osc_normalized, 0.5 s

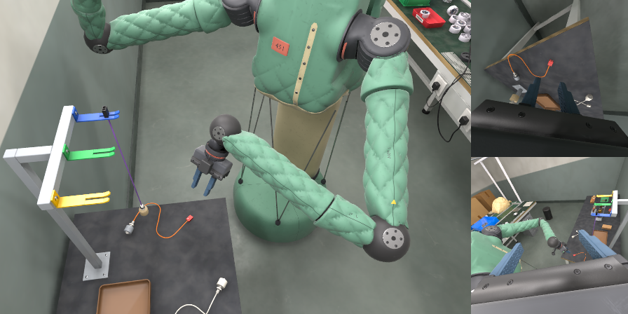R 477 -312 675, 23 90 -37, 96 -27 -5, 110. L 613 -38 127, 48 -11 -87, -1 99 -13, 36. Camera 1039 359 978, -53 -34 -77, -56 83 1

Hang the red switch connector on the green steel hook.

[0.000, 0.001, 0.000, 0.000, 0.000, 0.000, -1.00, 0.087, -0.080, -0.259, 0.174, -0.040, -0.120, 0.35]
